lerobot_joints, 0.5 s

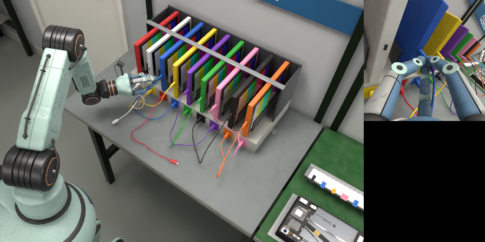R joints -29 52 110 -115 89 -101, 560 72 157, 80 -60 1, -60 -80 0, 0, tips 0 -5 148, 6 5 149, -6 5 149. Torso joints 281. Base. Camera -179 -655 1205, 48 38 -79, 61 -79 -1
{"j1.pos": -28.9, "j2.pos": 52.5, "j3.pos": 110.2, "j4.pos": -115.1, "j5.pos": 89.3, "j6.pos": -101.2, "grip.pos": 0, "thumb_x.pos": 0.0, "thumb_y.pos": -5.4, "thumb_z.pos": 148.5, "index_x.pos": 5.8, "index_y.pos": 4.7, "index_z.pos": 148.7, "middle_x.pos": -5.6, "middle_y.pos": 4.7, "middle_z.pos": 149.0, "t1.pos": 280.8, "forward.pos": 0.0, "left.pos": 0.0, "turn_left.pos": 0.0}

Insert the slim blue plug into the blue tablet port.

{"j1.pos": -28.2, "j2.pos": 52.8, "j3.pos": 108.6, "j4.pos": -115.8, "j5.pos": 88.5, "j6.pos": -102.3, "grip.pos": 0, "thumb_x.pos": 0.0, "thumb_y.pos": 4.9, "thumb_z.pos": 143.4, "index_x.pos": -5.5, "index_y.pos": -3.1, "index_z.pos": 142.0, "middle_x.pos": 6.0, "middle_y.pos": -3.0, "middle_z.pos": 142.2, "t1.pos": 280.9, "forward.pos": 0.0, "left.pos": 0.0, "turn_left.pos": 0.0}
